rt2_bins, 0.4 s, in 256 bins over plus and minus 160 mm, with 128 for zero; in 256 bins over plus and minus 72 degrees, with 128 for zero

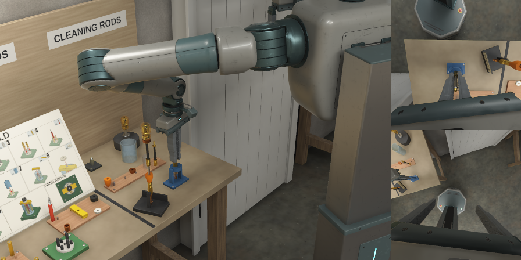R 362 -28 456, 0 0 -100, 0 -100 0, 128. L 397 374 104, 0 0 -100, -55 83 0, 12. Base. Camera -1003 885 1032, 81 -34 -48, -40 -92 -2

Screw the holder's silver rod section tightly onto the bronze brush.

0 128 128 128 128 128 128 0 128 128 128 128 128 46 237 128 128 128
